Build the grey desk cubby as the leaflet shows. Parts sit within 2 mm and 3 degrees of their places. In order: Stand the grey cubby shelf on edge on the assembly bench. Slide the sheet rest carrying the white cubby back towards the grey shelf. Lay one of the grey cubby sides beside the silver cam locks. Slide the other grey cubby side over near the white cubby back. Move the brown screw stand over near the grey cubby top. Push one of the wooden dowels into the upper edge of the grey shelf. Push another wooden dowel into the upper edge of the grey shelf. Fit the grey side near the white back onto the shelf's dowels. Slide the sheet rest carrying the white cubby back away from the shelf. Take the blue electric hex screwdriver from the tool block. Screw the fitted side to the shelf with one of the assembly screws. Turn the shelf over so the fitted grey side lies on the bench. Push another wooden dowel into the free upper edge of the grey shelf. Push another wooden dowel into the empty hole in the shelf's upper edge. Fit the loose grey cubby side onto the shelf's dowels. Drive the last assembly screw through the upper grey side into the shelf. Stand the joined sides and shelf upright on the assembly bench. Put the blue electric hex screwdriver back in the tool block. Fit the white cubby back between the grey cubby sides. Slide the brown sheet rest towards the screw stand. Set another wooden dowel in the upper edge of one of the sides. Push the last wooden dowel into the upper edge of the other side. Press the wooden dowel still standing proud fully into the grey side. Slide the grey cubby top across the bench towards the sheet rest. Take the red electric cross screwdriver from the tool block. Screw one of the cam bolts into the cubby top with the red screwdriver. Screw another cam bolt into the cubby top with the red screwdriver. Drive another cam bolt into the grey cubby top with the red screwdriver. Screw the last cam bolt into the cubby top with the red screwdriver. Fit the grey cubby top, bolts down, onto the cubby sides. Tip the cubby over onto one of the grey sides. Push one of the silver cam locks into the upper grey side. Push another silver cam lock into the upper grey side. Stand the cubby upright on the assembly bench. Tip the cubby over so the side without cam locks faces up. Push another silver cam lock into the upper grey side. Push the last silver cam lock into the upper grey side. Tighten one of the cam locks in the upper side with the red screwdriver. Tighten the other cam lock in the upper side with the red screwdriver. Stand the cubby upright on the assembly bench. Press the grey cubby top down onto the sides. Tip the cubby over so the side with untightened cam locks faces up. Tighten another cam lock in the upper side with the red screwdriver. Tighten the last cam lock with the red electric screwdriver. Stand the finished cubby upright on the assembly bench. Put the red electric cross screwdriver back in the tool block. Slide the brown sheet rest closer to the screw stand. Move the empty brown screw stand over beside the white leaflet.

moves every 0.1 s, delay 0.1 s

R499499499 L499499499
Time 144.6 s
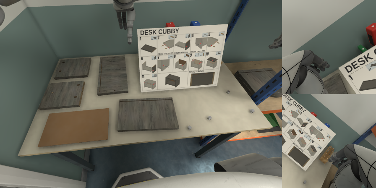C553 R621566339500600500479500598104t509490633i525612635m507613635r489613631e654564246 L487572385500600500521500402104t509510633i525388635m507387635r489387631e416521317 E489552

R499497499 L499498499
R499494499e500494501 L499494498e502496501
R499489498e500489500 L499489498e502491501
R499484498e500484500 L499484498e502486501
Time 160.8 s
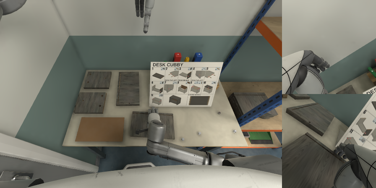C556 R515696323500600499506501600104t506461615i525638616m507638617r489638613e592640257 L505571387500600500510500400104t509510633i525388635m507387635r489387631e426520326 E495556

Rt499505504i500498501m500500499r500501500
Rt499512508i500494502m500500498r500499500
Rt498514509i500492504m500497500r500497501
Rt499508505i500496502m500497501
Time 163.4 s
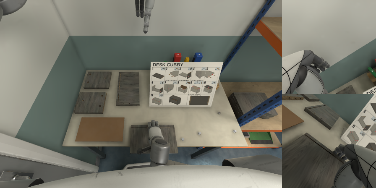C556 R516697302500600498499502600104t506462615i525635619m507635620r488635616e598639245 L505571387500600500510500400104t509510633i525388635m507387635r489387631e427520326 E495556

R500495498i500501499m500501499r500500499
R500495499r500501498
Ri500502498m500502498r500502498
Rt500499499i500505496m500505496r500505495
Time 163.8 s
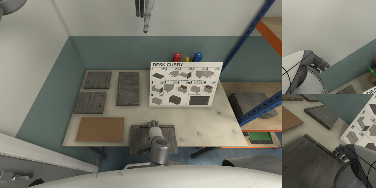C556 R516695302500600498499502600104t506462616i525636618m507636619r488635615e598639244 L505571387500600500510500400104t509510633i525388635m507387635r489387631e426520326 E495556

Ri500506495m500506494r500507494
R500498499
R500487499t500499499i500502497
R500476499m500501499
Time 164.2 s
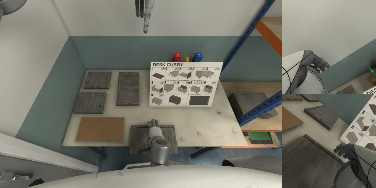C556 R516695302500600498499502600104t506461616i525642613m507642613r488642609e598639244 L505571387500600500510500400104t509510633i525388635m507387635r489387631e426520326 E495556

R499471499e501499506
R499474499
R499483500
hold
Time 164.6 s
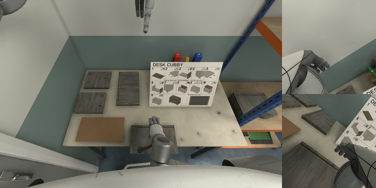C556 R516685302500600498499502600104t506461615i525642612m507642612r488643609e599639245 L505571387500600500510500400104t509510633i525388635m507387635r489387631e426520327 E495556

hold
hold
Rt500501500i500499502
Rt500505505i500493509m500496504r500499502
Rt501515512i500484516m500489512r500492508
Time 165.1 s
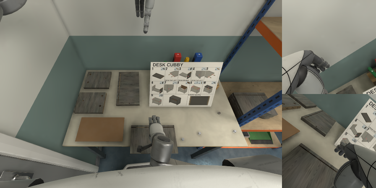C556 R516683302500600498499502600104t506461615i525642613m507642613r488643609e598639245 L505571387500600500510500400104t509510633i525388635m507387635r489387631e426520327 E495556

Rt502523515i500478518m500479518r500481517
Rt502522512i500480513m500479516r500479517
Rt502515507i500484508m500484510r500479514
Rm500489506r500486507
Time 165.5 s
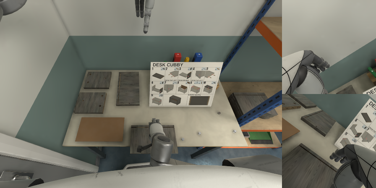C556 R516683302500600498499502600104t508485631i525619632m507621631r488624626e598639245 L505571387500600500510500400104t509510633i525388635m507387635r489387631e426520327 E495556

hold
hold
B496502500
B485507500
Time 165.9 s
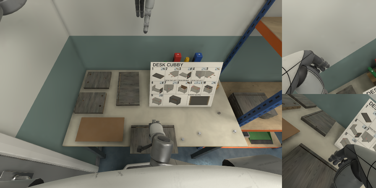C556 R516683302500600498499502600104t509490633i525613635m507613636r488613631e598639245 L505571387500600500510500400104t509510633i525388635m507387635r489387631e426520327 E495556

B470513501
B460518501
B458519501
B465516500
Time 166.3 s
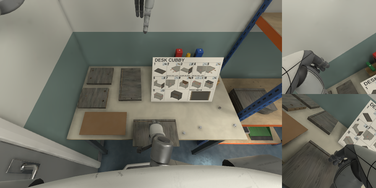C556 R516683301500600498499502600104t509490633i525613635m507613636r488613631e599639246 L504571385500600500510500400104t509510633i525388635m507387635r489387631e426520327 E495556

B479509500
hold
R503502507
hold
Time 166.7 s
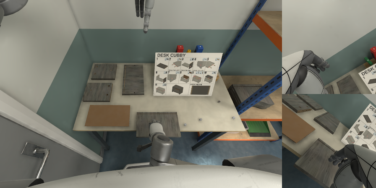C556 R516683304500600499499501600104t509490633i525613635m507613636r488613631e599639248 L505571388500600500510500400104t509510633i525388635m507387635r489387631e427521329 E495556

hold
hold
hold
hold
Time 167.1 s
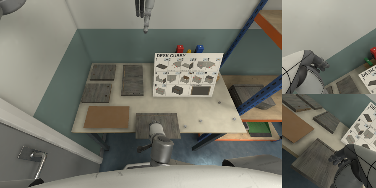C556 R516683302500600498499502600104t509490633i525613635m507613636r488613631e598639245 L505571386500600500510500400104t509510633i525388635m507387635r489387631e426520326 E495556

hold
hold
hold
R508498495502496496500t501504501i500495501m500498500r500497500
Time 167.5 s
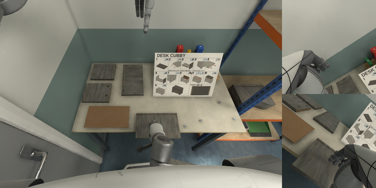C556 R516683302500600498499502600104t509490633i525613635m507613636r488613631e598639245 L505572387500600500510500400104t509510633i525388635m507387635r489387631e426520326 E495556

R517497491504492493500t501508501i500492501m500494500r500493500
R525496490505489490500t502510501i500489501m500491500r500490500
R529496490505487488500t502510500i500490500m500490500r500489500
R531496490506486487500t502510500i500490500m500489500r500489500e532481506
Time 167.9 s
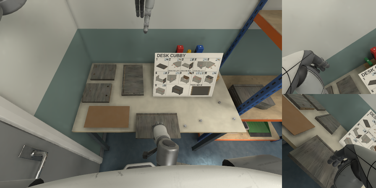C556 R524682300511599504487497599089t510499634i525602636m507606636r489604631e605636245 L505571387500600500510500400104t509510633i525388635m507387635r489387631e427520327 E495556

R531497489506486487500t502510500i500490500m500489500r500490500e532479506
R530497489506486488500t502510500i500489500m500489500r500490500e531478504
R530497489505486488500t502510500i500489500m500489500r500489500e529478502
R531497489505486487500t502510500i500491500m500489500r500490500e529477502
